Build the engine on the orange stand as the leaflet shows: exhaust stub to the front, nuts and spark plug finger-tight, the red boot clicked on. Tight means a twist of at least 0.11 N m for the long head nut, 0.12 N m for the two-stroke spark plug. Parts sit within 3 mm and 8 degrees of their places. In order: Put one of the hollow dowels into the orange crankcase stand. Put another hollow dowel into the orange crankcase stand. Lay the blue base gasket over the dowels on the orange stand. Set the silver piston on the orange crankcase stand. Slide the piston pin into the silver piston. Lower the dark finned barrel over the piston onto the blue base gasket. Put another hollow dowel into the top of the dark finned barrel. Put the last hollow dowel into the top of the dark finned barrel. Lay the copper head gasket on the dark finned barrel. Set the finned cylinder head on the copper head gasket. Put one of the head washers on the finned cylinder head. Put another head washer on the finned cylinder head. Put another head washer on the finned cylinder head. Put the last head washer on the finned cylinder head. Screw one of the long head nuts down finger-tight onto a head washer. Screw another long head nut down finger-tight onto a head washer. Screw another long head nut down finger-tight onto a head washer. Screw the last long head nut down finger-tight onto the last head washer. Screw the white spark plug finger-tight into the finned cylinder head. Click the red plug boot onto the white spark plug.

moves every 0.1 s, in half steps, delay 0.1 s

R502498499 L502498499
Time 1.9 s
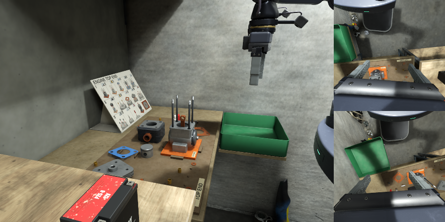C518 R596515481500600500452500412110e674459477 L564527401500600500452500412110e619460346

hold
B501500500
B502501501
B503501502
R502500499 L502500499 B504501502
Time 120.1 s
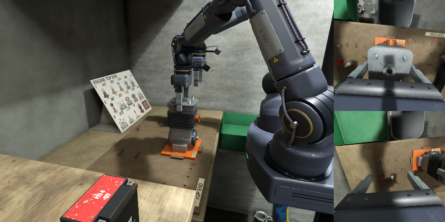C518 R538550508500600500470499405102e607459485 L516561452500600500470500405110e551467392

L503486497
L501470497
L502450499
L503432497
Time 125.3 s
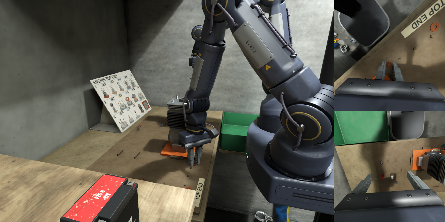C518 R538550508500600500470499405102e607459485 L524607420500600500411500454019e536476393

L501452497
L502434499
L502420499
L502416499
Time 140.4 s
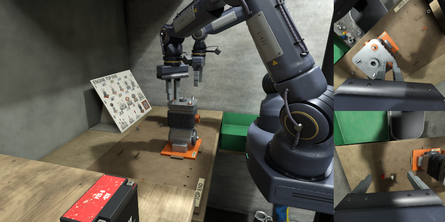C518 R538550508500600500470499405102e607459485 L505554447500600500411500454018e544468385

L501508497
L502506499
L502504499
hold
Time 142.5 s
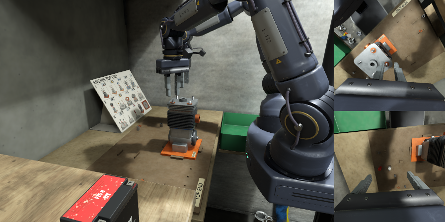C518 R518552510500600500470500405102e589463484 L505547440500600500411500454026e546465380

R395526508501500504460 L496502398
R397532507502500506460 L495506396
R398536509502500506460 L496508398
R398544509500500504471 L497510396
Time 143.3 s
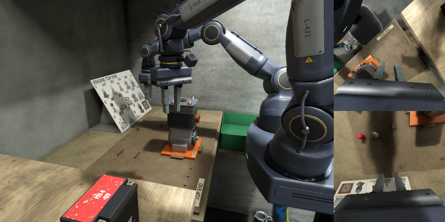C518 R472572514495600502470500405028e546497485 L503550397500600500411500454026e558460351

R443588508501502504500 L500500472
R465582505 L501498487
R482574503501500504500
R494552500
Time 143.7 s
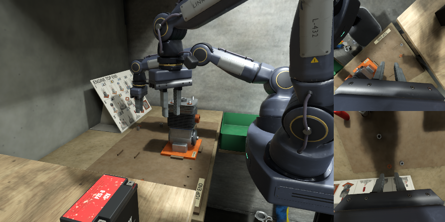C518 R463590515494600502470500405028e538515487 L502550393500600500411500454026e559460349

R500528500
R503512501
hold
hold
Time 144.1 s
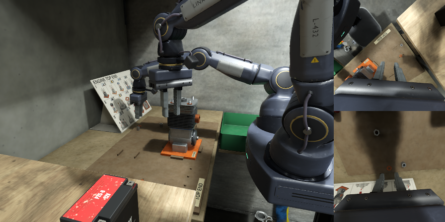C518 R462594515493600503470500405028e538517487 L502550393500600500411500454026e559460349

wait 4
L503500501
hold
R504498500
hold
hold
R502508499
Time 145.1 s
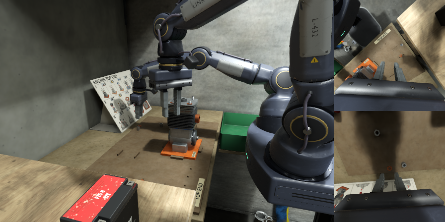C518 R463594515493600503470500405028e538516487 L502550394500600500411500454026e559460349

R504520499
R504536499
R503542501
R503540501
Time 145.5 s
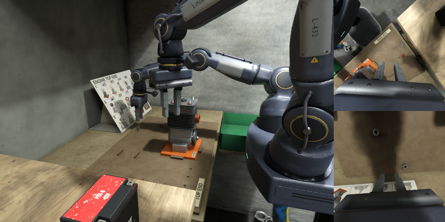C518 R463599515493600503470500405028e538518487 L502550394500600500411500454026e559460349

R502532499
R502520499
R504510499
R502504499
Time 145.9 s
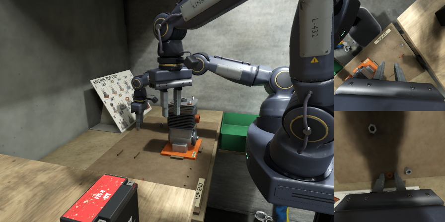C518 R463607515493600502470500405028e537523488 L502550394500600500411500454026e559460349

R502500499
hold
R502500499500500500497
hold
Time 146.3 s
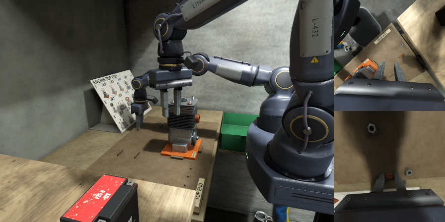C518 R463607515493600502470500405028e537523488 L502550394500600500411500454026e559460349

hold
hold
R503500501500500500497
hold
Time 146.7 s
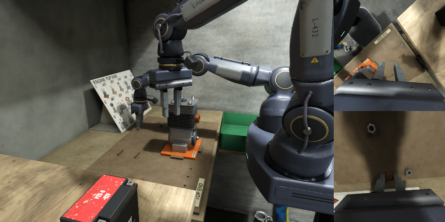C518 R463607515494600502470500405022e537523488 L502550394500600500411500454026e559460349

R503500501500500500497
hold
R504500500500500500497
hold
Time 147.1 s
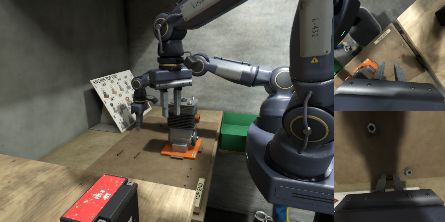C518 R463607515494600502470500405017e536524488 L502550394500600500411500454026e559460349

R504500499500500500497
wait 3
R502488499
R504472499500500500497
R505446496
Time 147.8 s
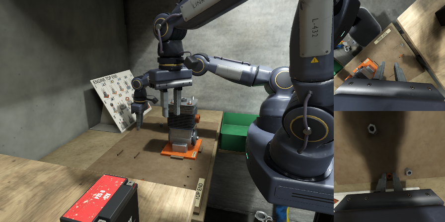C518 R463606515494600502470500405017e537523488 L502550394500600500411500454026e559460349

R510426492
R519412482
R527404472
R536408462
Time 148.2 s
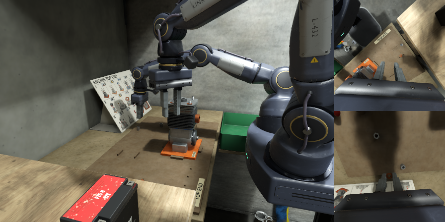C518 R465592513493600502470500405017e540511486 L502550394500600500411500454026e559460349

R540414456500500500500e538412465
R546418449
R550422443
R552430442
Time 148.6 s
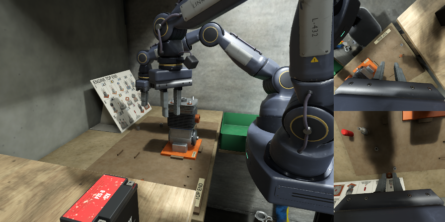C518 R473573504493600502470500405017e549490479 L502550394500600500411500454026e559460349

R555432439
R557438438
R558440436
R562444434
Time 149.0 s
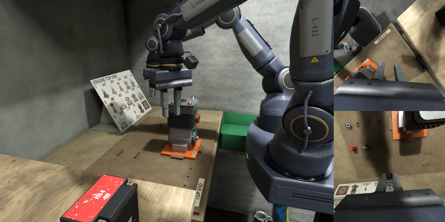C518 R485559491493600502470500405017e562475473 L502550394500600500411500454026e559460349

R563450431
R562454430
R563460427
R560472435
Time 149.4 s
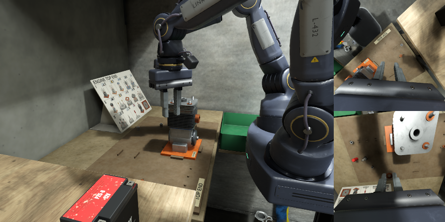C518 R498548476493600502470500405017e577464469 L502550394500600500411500454026e559460349

R552484442
R538502461
R523518476
R511524489
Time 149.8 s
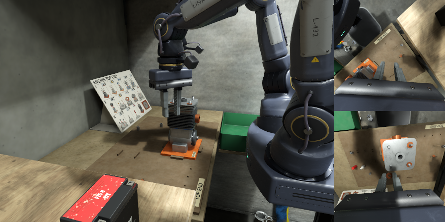C518 R509544464493600502470500405017e587460467 L502550393500600500411500454026e559460349

R505520496
R503512501
hold
hold
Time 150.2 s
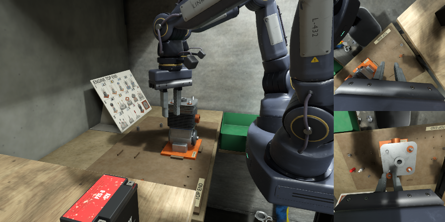C518 R510549463493600502470500405017e586460466 L502550394500600500411500454026e559460349

R502498499
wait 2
R504504499
R504510499
R504514499
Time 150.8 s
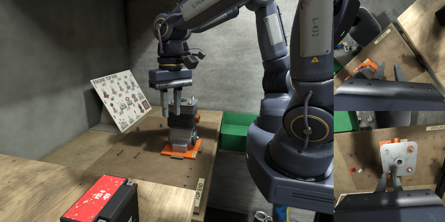C518 R510550463493600502470500405017e586460466 L502550394500600500411500454026e559460349

R502514499
R502510499
hold
R503500501
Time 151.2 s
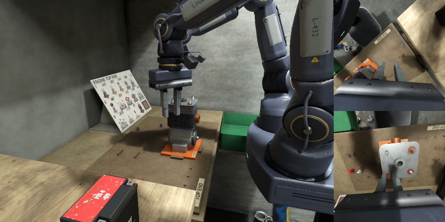C518 R510552463494600502470500405017e585461466 L502550394500600500411500454026e559460349

hold
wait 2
R502504499
R502510499
R502510499
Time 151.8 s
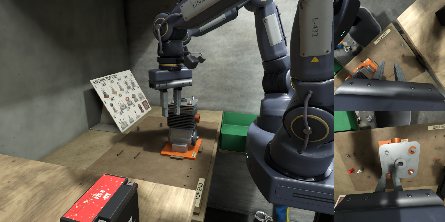C518 R510553463493600502470500405017e585461466 L502550393500600500411500454026e559460349

R502508499
R503506501
R503504501
hold
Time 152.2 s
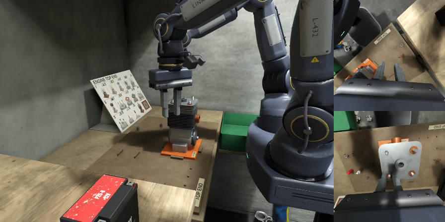C518 R510555463493600502470500405017e584461466 L502550393500600500411500454026e559460349

hold
hold
R504500499500500500509
hold
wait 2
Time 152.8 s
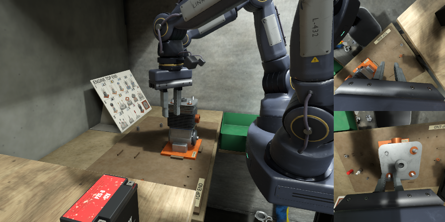C518 R510555463493600502470500405026e584461466 L502550394500600500411500454026e559460349

hold
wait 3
R503486501 L493502499501500502500
R503470501 L480510497503496503500
R505450507500494500500 L467526498514484507500
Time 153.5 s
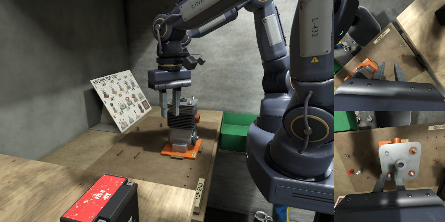C518 R510554463494600502470500405026e584461466 L501550393500600500411500454026e559460350

R510436515500484500500 L455540501523474514500
R528440536499464498500 L456550503530466520500
R543454563501442497500 L458556502532462526500
R552476580500430496500 L460558503531460529500
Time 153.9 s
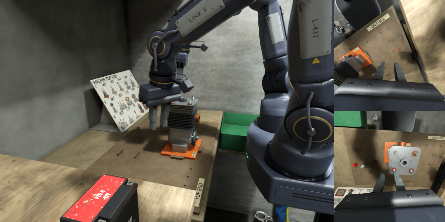C518 R514541468494600501489500401026e591459471 L491560393487598517423500436026e556461349

R557494587500424496500 L462562502530458531500
R559508588500422496500 L465562499527460534500
R559516588503420497500 L471564499526458537500
R559524586503420497500 L476564499522458539500
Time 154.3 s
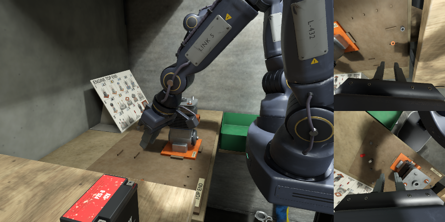C518 R526541487497600498544500410026e601459481 L483574393458587527445500416026e552462351

R555530583503424497500 L480562497519462536500e430532599
R546530572503442497500 L485558495511472528500e426544579
R534526553504460499500 L493554494506482519500
R524520533502478499500 L500540496
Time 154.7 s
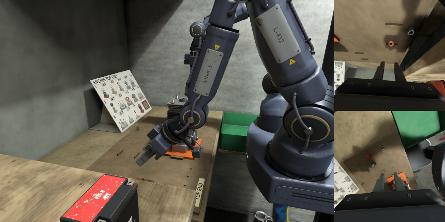C518 R536547504500600499581500442026e607460486 L479587393434571523467500406026e538469369

R516512519 L501524497
R508504510 L502510499
L503504501
hold
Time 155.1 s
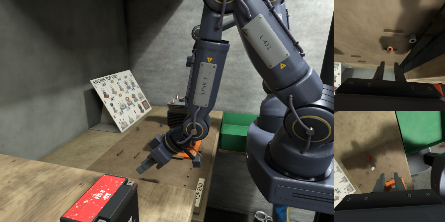C518 R539550508500600500585500447026e608460487 L479592393432570522469500405026e531474374

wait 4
R501498497
hold
hold
hold
L499514498500498494500
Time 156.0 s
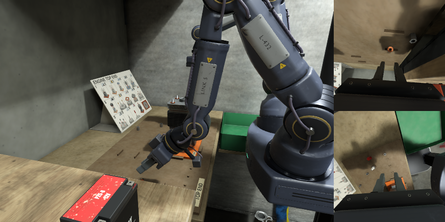C518 R538550508500600500585500447026e607460487 L479592393432570522469500405026e531474374

L497528499497498486500
L496540501495500487500
L498542501497500493500
L502536499
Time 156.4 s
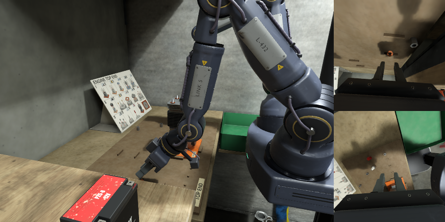C518 R538550508500600500585500447026e607460487 L478599393437575520470500405026e526479377

L502528499
L502518499
L502510499
L502506499
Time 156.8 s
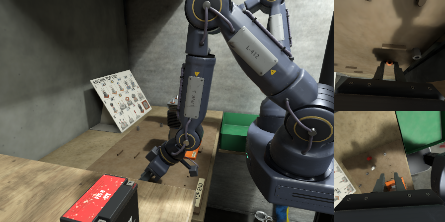C518 R538550508500600500585500447026e607460487 L478604393437575520470500405026e523482378

hold
L502506499499500498497
hold
hold
hold
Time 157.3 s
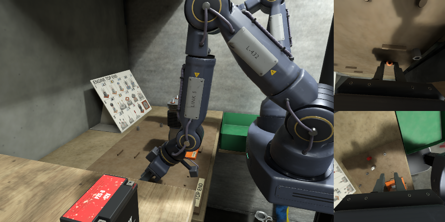C518 R538550508500600500585500447026e607460487 L478604393437575520470500405026e523483378

L499502498500500500497
hold
L497502499500500500497
hold
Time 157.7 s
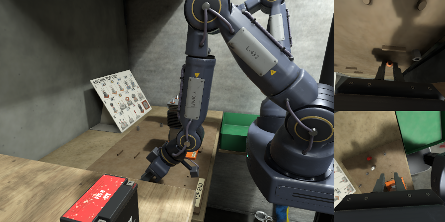C518 R538550508500600500585500447026e607460487 L478605393437575520470500405020e523483378

L497502499500500500497
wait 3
L497490499500500500497
L498472501
L504444505499500498500
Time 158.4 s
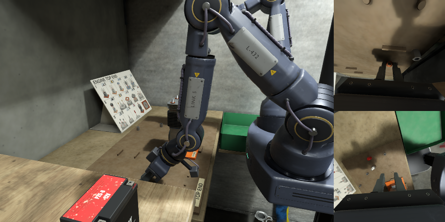C518 R538550508500600500585500447026e607460487 L478604393438576520470500405018e523482378

L513422510498500494500
L522410521496500489500
L529406536495500483500
L536414546494500481500
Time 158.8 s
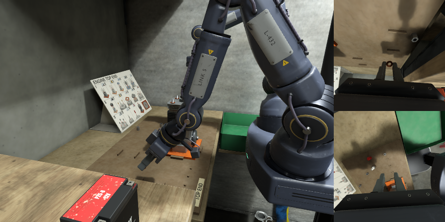C518 R538550508500600500585500447026e607460487 L480589396441579519470500405018e539469375

L541418554494500481500
L546424561494500479500
L550428564492500480500
L552430570492500480500e583494535
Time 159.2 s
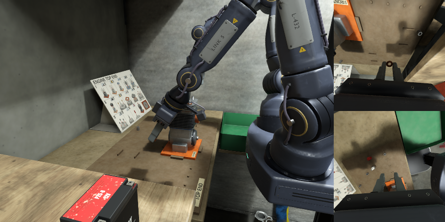C518 R538550508500600500585500447026e607460487 L489572407454587516469501405018e563460383

L554438569492498480500
L554442571492498480500
L556446575494500479500
L559450577494500479500
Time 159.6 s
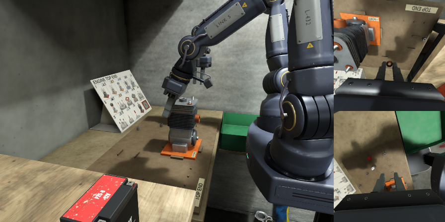C518 R538550508500600500585500447026e607460487 L500557423468594510470500405018e579459389

L560454579494500479500
L562458583494500479500
L562462583494500479500
L559474577495502483500e507520545
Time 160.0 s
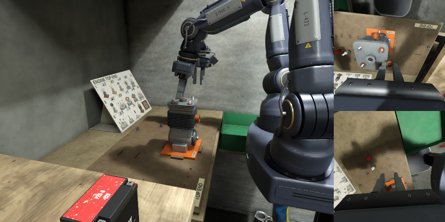C518 R538550508500600500585500447026e607460487 L513547440483598505470500405018e583461395

L556484575497502486500
L541504553
L524520533
L512526514
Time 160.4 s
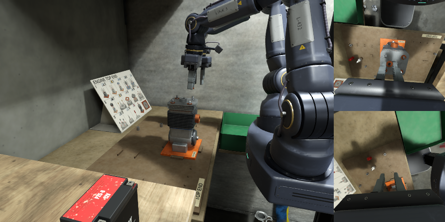C518 R538550508500600500585500447026e607460487 L524544456493600502469500405018e585465404

L503524503
L501514497
L500504496499500498500
hold
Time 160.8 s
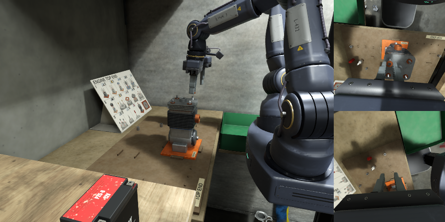C518 R538550508500600500585500447026e607460487 L525549458493600502470500405018e585466406

L501500497
hold
hold
hold
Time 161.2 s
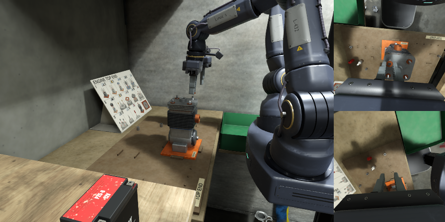C518 R538550508500600500585500447026e607460487 L525549458493600502469500405018e584467406

hold
hold
L500498496
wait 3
L501504497
L501510497
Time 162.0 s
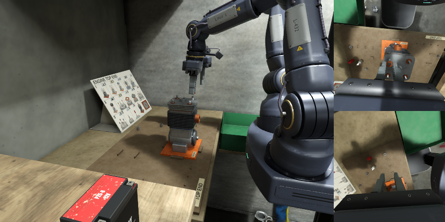C518 R538550508500600500585500447026e607460487 L525549458493600502469500405018e584467406

L501514497
L502512499
L502508499
L501504497
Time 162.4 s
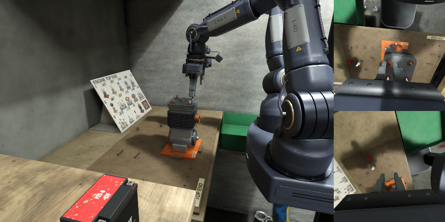C518 R538550508500600500585500447026e607460487 L525552458493600502469500405018e584467407

hold
hold
hold
L501504497
L501510497
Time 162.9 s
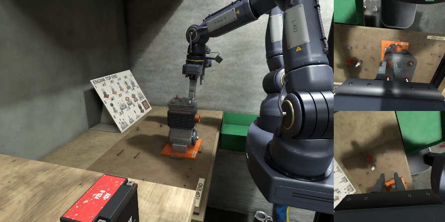C518 R538550508500600500585500447026e607460487 L525553458493600502469500405018e584467407

L501512497
L501508497
L501506497
hold
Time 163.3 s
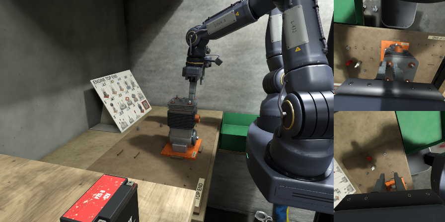C518 R538550508500600500585500447026e607460487 L525555458493600502469500405018e584468408

L501500497
hold
hold
L501500497501500502508
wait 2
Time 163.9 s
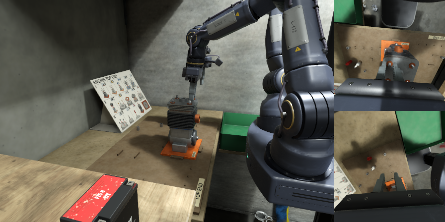C518 R538550508500600500585500447026e607460487 L525555458493600502469500405018e584468408

hold
hold
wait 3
R488500498500498500500 L501488497
R471502499500494500500 L501474497
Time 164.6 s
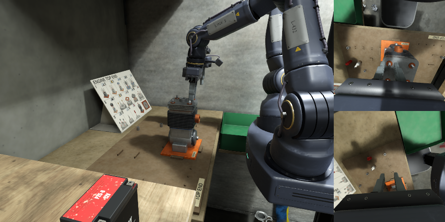C518 R538550508500600500585500447026e607460487 L525555458493600502469500405026e584468408

R449508501500484500500e441506493 L498460490500498500500
R426516504501474502500 L493454477500496500500
R411528504503462501500 L484464450501486497500e502484473
R405542506502452499503 L475476422501476497500
